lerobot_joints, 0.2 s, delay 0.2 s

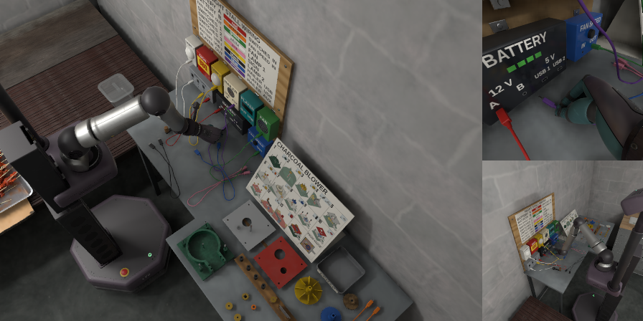R joints 24 65 20 103 27 -44 24, 632 -91 15, 56 27 -79, 43 -90 0, 0, tips 15 42 126, 17 51 126, 6 45 63, -10 41 57, -22 41 51. Torso joints 754. Base. Camera 27 -1000 1634, 32 39 -87, 79 -61 1
{"j1.pos": 23.7, "j2.pos": 65.5, "j3.pos": 19.6, "j4.pos": 102.7, "j5.pos": 27.2, "j6.pos": -44.3, "j7.pos": 24.1, "grip.pos": 0, "thumb_x.pos": 14.8, "thumb_y.pos": 41.9, "thumb_z.pos": 125.5, "index_x.pos": 16.6, "index_y.pos": 51.5, "index_z.pos": 125.6, "middle_x.pos": 6.3, "middle_y.pos": 44.5, "middle_z.pos": 63.1, "ring_x.pos": -9.9, "ring_y.pos": 41.4, "ring_z.pos": 57.0, "little_x.pos": -21.7, "little_y.pos": 41.4, "little_z.pos": 51.3, "t1.pos": 753.7, "forward.pos": 0.0, "left.pos": 0.0, "turn_left.pos": 0.0}

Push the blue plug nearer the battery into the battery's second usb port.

{"j1.pos": 24.0, "j2.pos": 63.7, "j3.pos": 19.8, "j4.pos": 104.2, "j5.pos": 27.7, "j6.pos": -44.1, "j7.pos": 24.0, "grip.pos": 0, "thumb_x.pos": 15.7, "thumb_y.pos": 54.3, "thumb_z.pos": 121.5, "index_x.pos": 18.7, "index_y.pos": 40.6, "index_z.pos": 122.1, "middle_x.pos": 6.3, "middle_y.pos": 44.7, "middle_z.pos": 62.7, "ring_x.pos": -10.2, "ring_y.pos": 43.0, "ring_z.pos": 55.5, "little_x.pos": -21.2, "little_y.pos": 40.9, "little_z.pos": 51.4, "t1.pos": 753.8, "forward.pos": 0.0, "left.pos": -0.1, "turn_left.pos": 0.0}
